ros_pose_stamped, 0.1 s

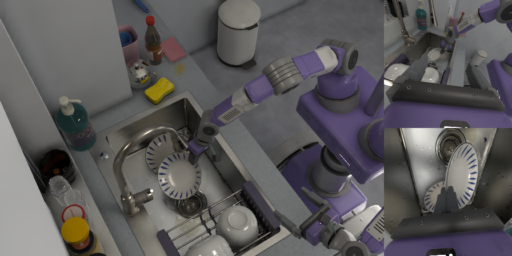R 582 -219 167, 29 -4 -96, 93 23 27, 5. L 497 182 478, 13 -94 -33, -99 -15 4, 94. Camera 956 456 1634, -25 -46 -85, -86 51 -2
right_pose: {position: {x: 0.5815, y: -0.2193, z: 0.1670}, orientation: {x: 0.615, y: 0.774, z: 0.076, w: 0.128}}
right_gripper: {position: 0.0048}
left_pose: {position: {x: 0.4973, y: 0.1819, z: 0.4778}, orientation: {x: 0.625, y: -0.523, z: 0.430, w: 0.390}}
left_gripper: {position: 0.0940}

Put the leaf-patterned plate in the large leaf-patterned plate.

right_pose: {position: {x: 0.5903, y: -0.2230, z: 0.1655}, orientation: {x: 0.658, y: 0.726, z: 0.113, w: 0.167}}
right_gripper: {position: 0.0000}
left_pose: {position: {x: 0.4973, y: 0.1821, z: 0.4779}, orientation: {x: 0.625, y: -0.523, z: 0.430, w: 0.389}}
